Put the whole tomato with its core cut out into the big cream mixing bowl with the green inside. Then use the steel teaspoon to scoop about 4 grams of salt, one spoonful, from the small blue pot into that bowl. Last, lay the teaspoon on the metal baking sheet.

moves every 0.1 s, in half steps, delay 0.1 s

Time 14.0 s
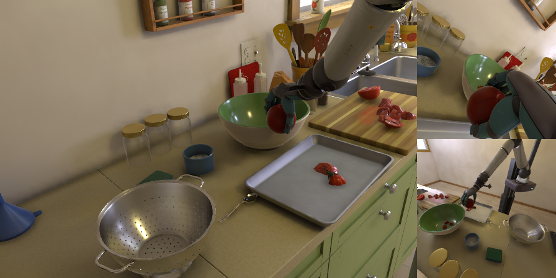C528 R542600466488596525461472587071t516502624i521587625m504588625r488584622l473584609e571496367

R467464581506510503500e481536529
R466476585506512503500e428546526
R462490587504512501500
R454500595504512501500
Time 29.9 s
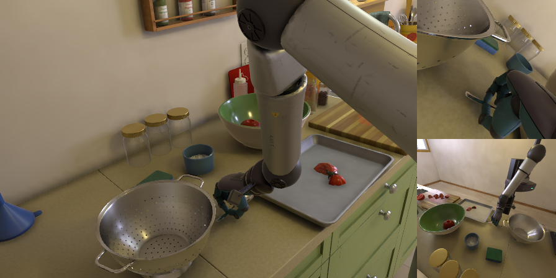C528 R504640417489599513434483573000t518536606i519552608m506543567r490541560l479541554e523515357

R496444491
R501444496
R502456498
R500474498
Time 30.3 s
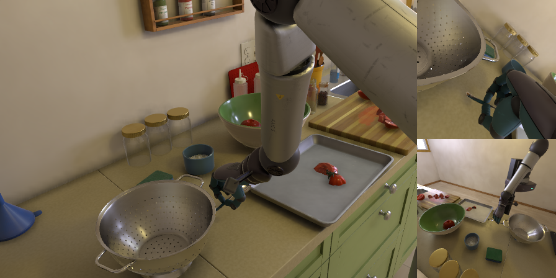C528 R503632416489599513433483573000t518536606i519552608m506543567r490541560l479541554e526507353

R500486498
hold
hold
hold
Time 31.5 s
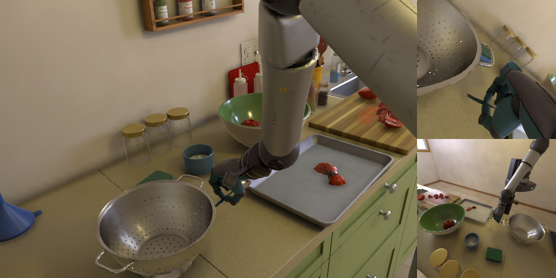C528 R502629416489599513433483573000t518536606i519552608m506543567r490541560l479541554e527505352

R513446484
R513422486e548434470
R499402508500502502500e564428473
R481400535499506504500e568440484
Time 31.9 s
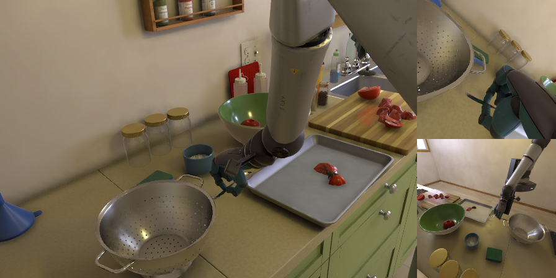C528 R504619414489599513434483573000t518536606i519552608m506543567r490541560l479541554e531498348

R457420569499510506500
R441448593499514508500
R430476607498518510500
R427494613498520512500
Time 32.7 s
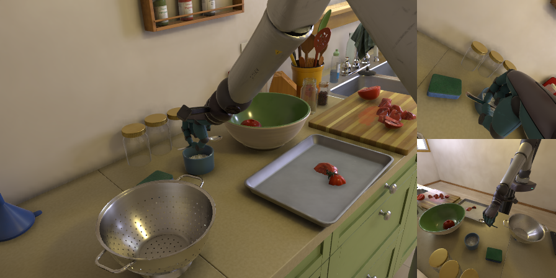C528 R483608447481597514450478584000t517536606i519552608m506543567r490541560l479541554e541502361

R434530598500516510500
R444528583503512509500
R461524560501508504500
R473518538502504502500
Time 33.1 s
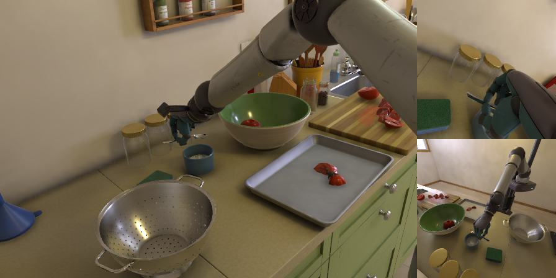C528 R470614466477596516460476588000t517536606i519552608m506543567r490541560l479541554e544523377

R486508520
hold
hold
R503500496
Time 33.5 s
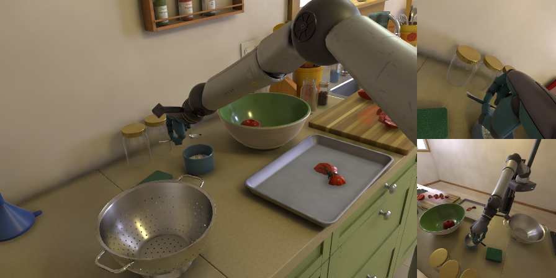C528 R469615469477596516461476589000t517536606i519552608m506543567r490541560l479541554e545528379

hold
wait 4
R501496496
hold
hold
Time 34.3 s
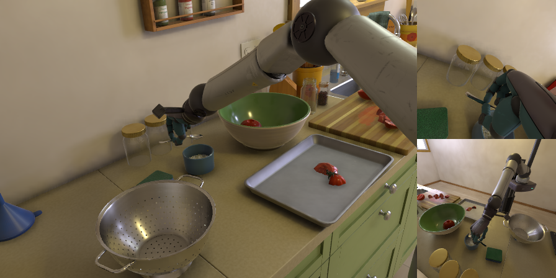C528 R468615469477596516461475589000t517536606i519552608m506543567r490541560l479541554e544528379

hold
R503496496497500504500t501503499r500500499
R503494496497500508500
R505494497492500511500
R505492497489500514500
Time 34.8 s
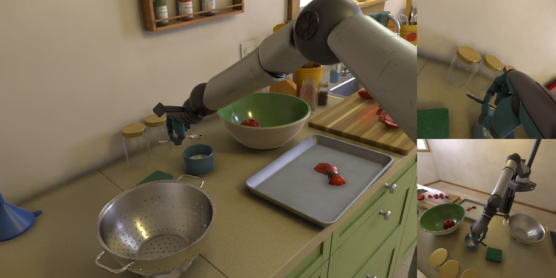C528 R468615468474595515462476589000t518536606i519552608m506543567r490541560l479541554e545528380

R505490497486500520500
R503488496484498523500
R503486494481498527500
R503484496478498531500
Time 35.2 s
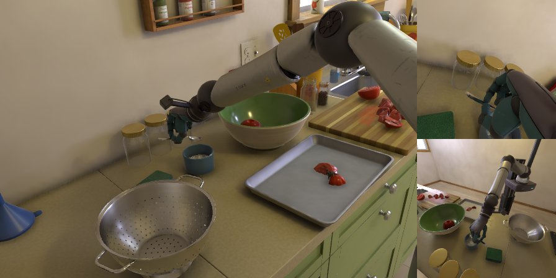C528 R468613468463593506464479591000t518536606i519552608m506543567r490541560l479541554e555531384

R505482497478498531500
R505484497478498531500
R503486494478498531500
R503488494478498533500
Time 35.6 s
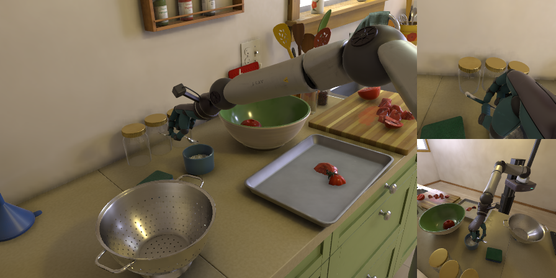C528 R468611467446584494466485593000t518536606i519552608m506543567r490541560l479541554e568542390

R505492497480498531500
R506500499481500529500
R508518501483500525500e527598499
R510536502486500522500e519608493
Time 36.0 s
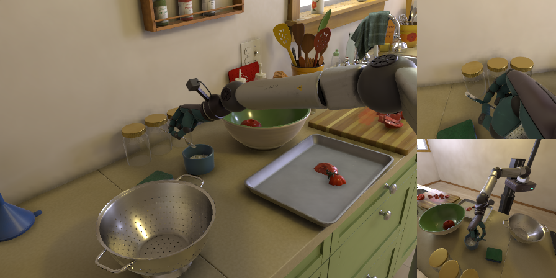C528 R468609467432571484468490594000t518536606i519552608m506543567r490541560l479541554e577555392

R513546504491500517500e512606488
R510546502496500511500e502578488
R506538499e498552489
R502528498499500504500e496532491
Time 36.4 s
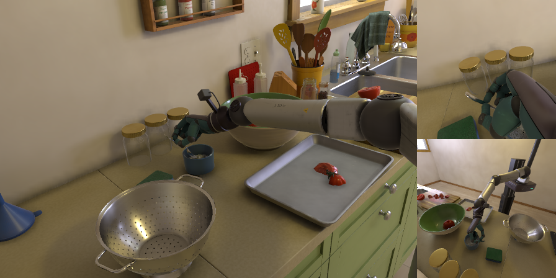C528 R469617467425563480469492595000t518536606i519552608m506543567r490541560l479541554e579572390

R502520498
R502516498500500500500
R504514499501500496500
R504514499503500494500
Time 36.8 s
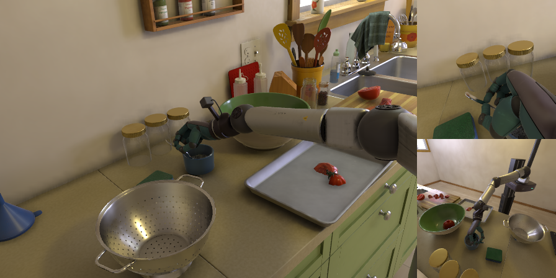C528 R469621467425563480469492595000t518536606i519552608m506543567r490541560l479541554e579577389

R506512501503500494500
R506512501505500495500
R508508501505500493500
R508506501506500491500
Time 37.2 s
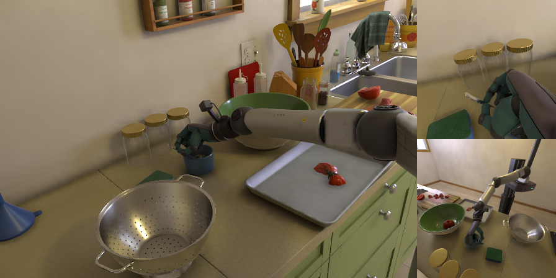C528 R470624468427566482468491594000t518536606i519552608m506543567r490541560l479541554e578577389

R508504501506500489500i501495496m500501499
R508506501506500489500
R508504501506500487500t502504498m500501498r500501498l500500499
R508504501508500487500t501503499i500496497m500500499
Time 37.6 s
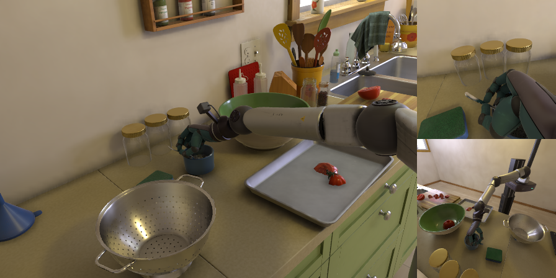C528 R471626469432571484468490594000t518536606i520552608m506544567r490541560l479541554e578575390

R508504501508500489500
R510504502506500489500m500499501r500500501
R510502502506500491500
R508502501506500489500
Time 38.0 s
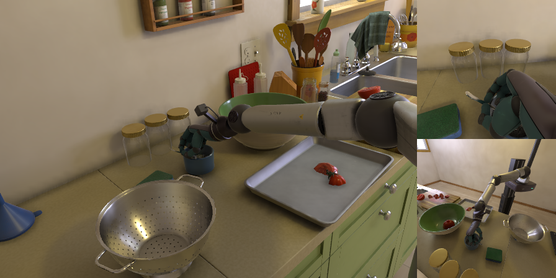C528 R473627469437577487467489594000t518536606i519552608m506544566r490542559l478541553e577571390

R508504501506500489500
R506502501508500487500
R502504498509500485500
R499502496509500483500
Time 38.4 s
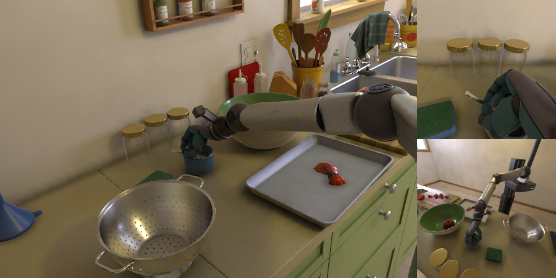C528 R474628470443581490466487593000t518536606i519552608m506544567r490542559l478541553e577568391

R497498495509500483500
R497496495509500483500
R497494493511500484500
R495492493511500484500
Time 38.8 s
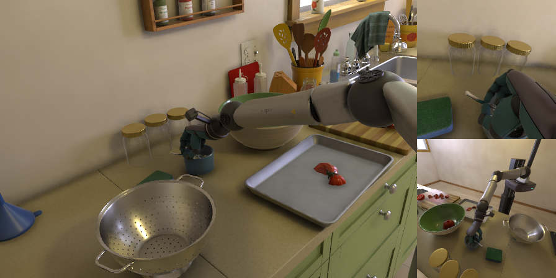C528 R474629470452587495465486592000t518536606i519552608m506544567r490542559l478541553e573561391

R495494493511500484500
R493494493509500481500
R493494493512500480500e451450491
R493494493512500478500e448446485
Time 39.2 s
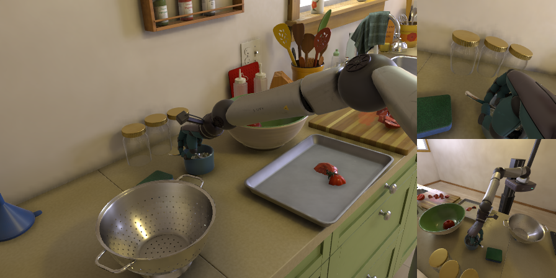C528 R473628469461592500463484591000t518536606i519552608m506544567r490542559l478541553e568553391

R493496493515500474500e442454483
R492496490517500473500
R492496490518500469500
R491496492520502469500
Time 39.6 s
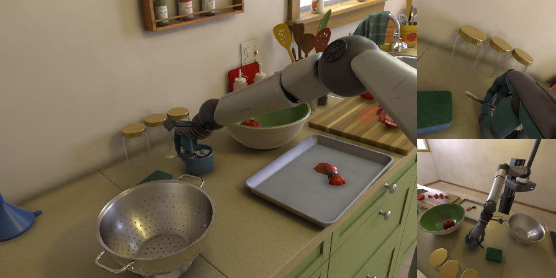C528 R472628469476597509460482590000t518536606i519552608m506544567r490542559l478541553e558545388

R491496492520502469500
R493494495518500469500
R495492495515500472500
R497492495512500478500
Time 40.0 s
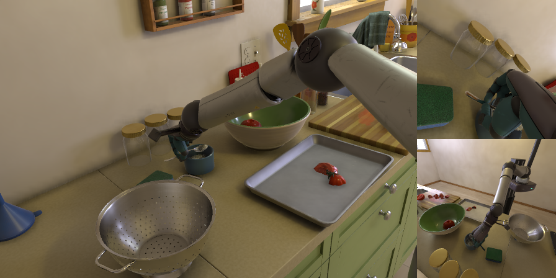C528 R471628468496598519457481588000t518536606i519552608m506544567r490542559l478541553e547540384

R499492496511500486500
R499494496508500491500
R503496496503500494500
hold
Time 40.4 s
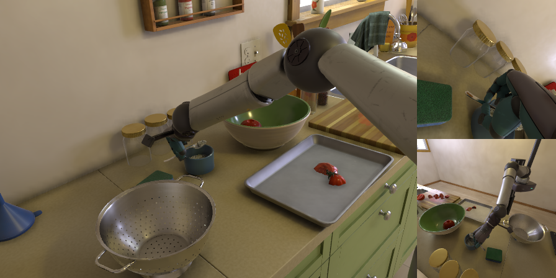C528 R470627468504597525455480587000t518536606i519552608m506544567r490542559l478541553e542539382

hold
hold
hold
hold
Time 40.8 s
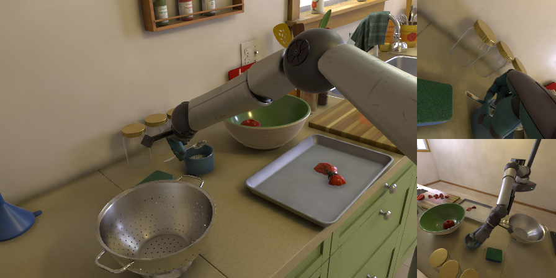C528 R471627468505597525455480587000t518536606i519552608m506544567r490542559l478541553e542539382

hold
hold
hold
R502490500
R506482501502502500500
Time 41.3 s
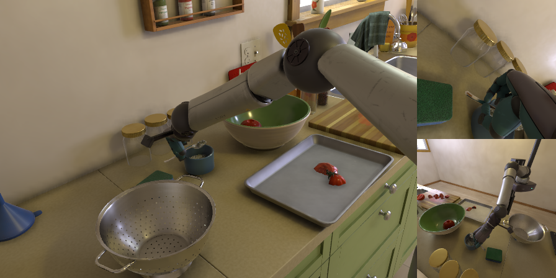C528 R471627468505597525455480587000t518536606i519552608m506544567r490542559l478541553e542539382

R513468508502506500500
R520458512502508502500
R533446522500512502500
R543438532502514502500
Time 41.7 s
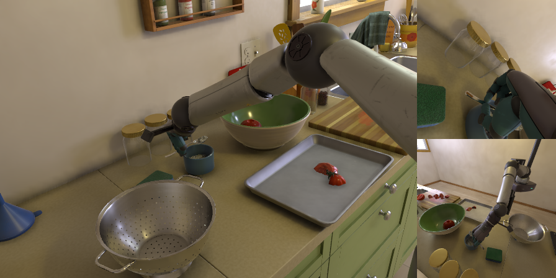C528 R472623470505597525457479588000t518536606i519552608m506544567r490542559l478541553e543537382

R559438543502516502500
R568442549502516502500
R578448555502518502500
R581456555502518502500
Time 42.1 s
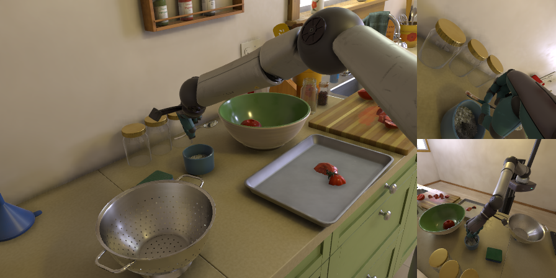C528 R481613477506597525466478591000t518536606i519552608m506544567r490542559l478541553e548532382

R585462558502518502500
R587470558502516502500
R589478561502516500500
R589484561502518500500
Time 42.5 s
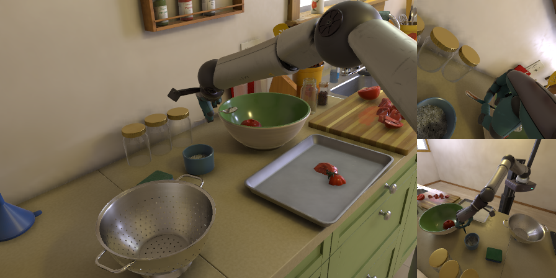C528 R496606487508596525476477594000t518536606i519552608m506544567r490542559l478541553e555531384

R589490561504518503500
R589496561503518507500
R585506556505518515500
R578514551510518526500
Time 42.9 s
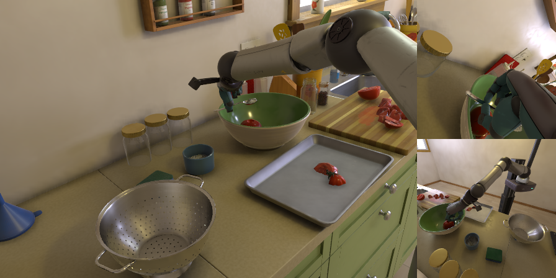C528 R512604498509596526487476596000t518536606i519552608m506544567r490542559l478541553e560535387

R557516535510516536500
R535510521507512542500
R519502507504508543500
R514496501504504543500
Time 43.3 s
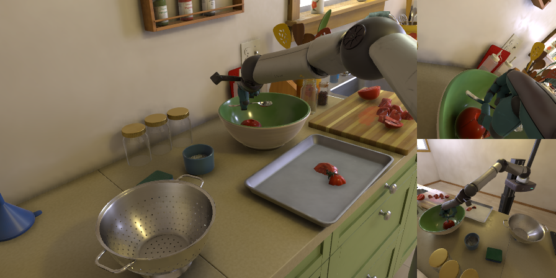C528 R522607506493595530502470595000t518536606i519552608m506544567r490542559l478541553e568538389

R513494498504502545500
R513492496504500545500
R515490497504500545500e527486499
R515490495502500543500e505480497
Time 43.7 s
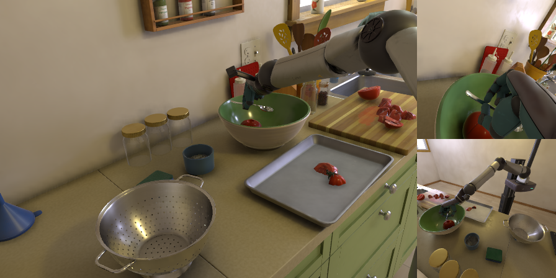C528 R524606507468589533513469594000t518536606i519552608m506544567r490542559l478541553e575536389

R514492492500500536500e469472490
R513490494500500533500t500504498l500500501e455478492
R513488496501500529500e467488494
R516486499501502529500
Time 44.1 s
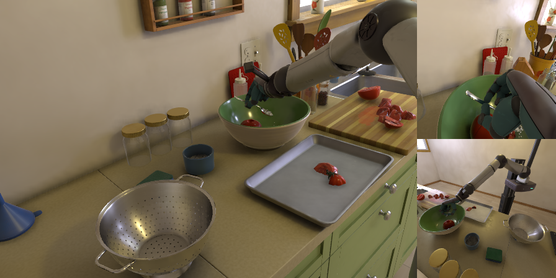C528 R525605506448578534519472594000t518536606i519552608m506544567r490542559l478541553e572532388

R519486497500500533500
R523488498499500538500
R523488498500500545500
R525488498500500547500
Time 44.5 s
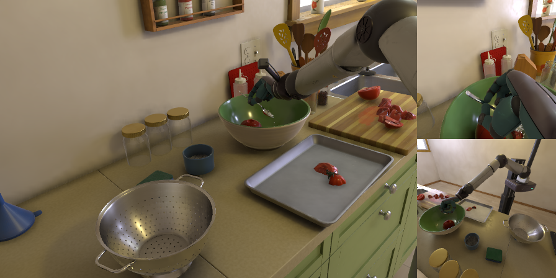C528 R528602506433566535525476594000t518536606i519552608m506544567r490542559l478541554e573532388

R525490496498500546500
R525492496498500544500
R525492498498500542500
R523494498500500536500
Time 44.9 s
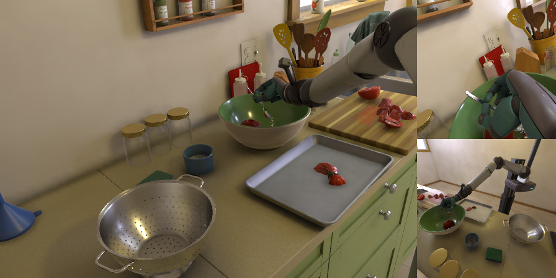C528 R531599506417545534531485594000t518536606i519552608m506544567r490542559l478541554e581536389

R518494499499498530500
R514498499498498524500
R511498498499500518500
R509498497500500512500
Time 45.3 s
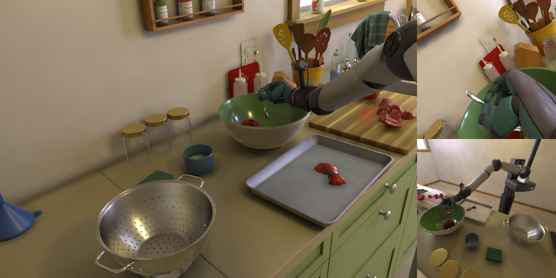C528 R534598506410527534533492594000t518536606i519552608m506544567r490542559l478541554e586541390

R505498497
hold
hold
hold
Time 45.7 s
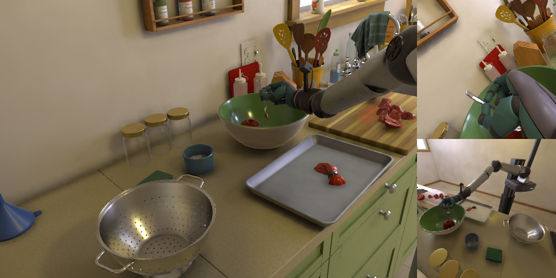C528 R535598506409522534533494594000t518536606i519552608m506544567r490542559l478541554e587543390

hold
R498498498
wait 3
R499486496498500498500
R499472492497498493500
R499448484495494485500
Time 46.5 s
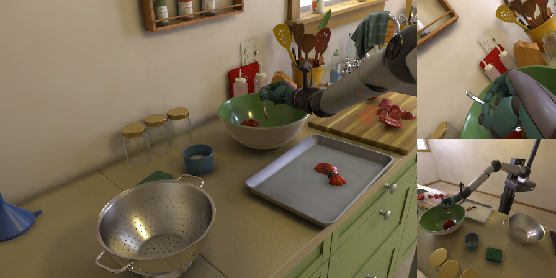C528 R535597506409523534533494594000t518536606i519552608m506544567r490542559l478541554e587542390

R499434473492490476500
R499428459490486468500
R501440447487484461500
R505460438487482457500
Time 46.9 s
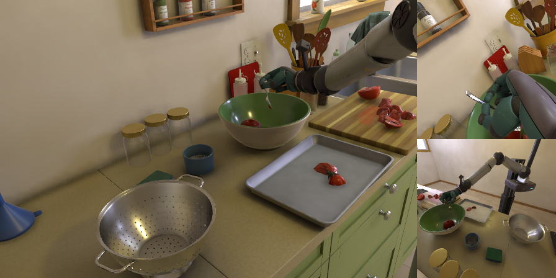C528 R535587501411538526526495596000t518536606i519553608m506544567r490542559l478541554e585528387

R506482432487482457500
R504502432489482457500
R504516432489482457500
R504526434492482456500
